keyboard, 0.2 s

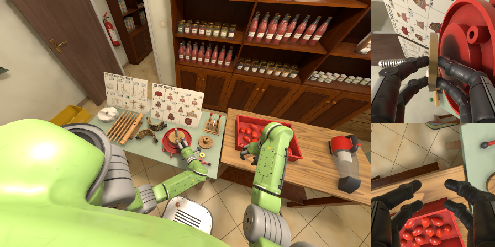R 345 653 246, 0 100 1, -85 0 53, 34, tips 18 -25 147, 18 25 147, -18 25 147, -18 -25 147. L -42 743 398, -46 20 86, 10 98 -17, 7, tips 18 11 145, 18 -12 146, -18 -12 146, -18 11 146. Base. Head 22 54. Camera 862, 0 80 59, 100 0 0

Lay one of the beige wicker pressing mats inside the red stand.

L> a1 f8 w1 k3 l2 x7
